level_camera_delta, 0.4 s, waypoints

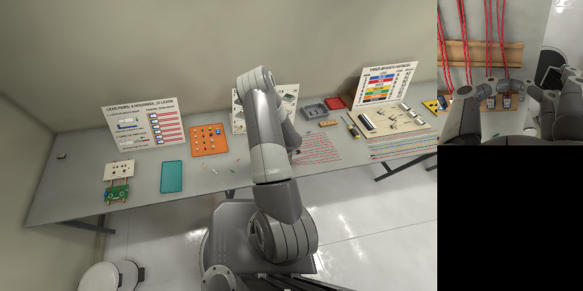R 341 956 434, 3 100 -7, 18 -8 -98, 0, tips 0 -10 157, 30 106 171, 0 8 160, -30 107 170. Base. Camera 987, 0 85 53, 100 0 0

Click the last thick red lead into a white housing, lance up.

R499500501500500500508t500494501i500519486m500507500r500517487 B500500500
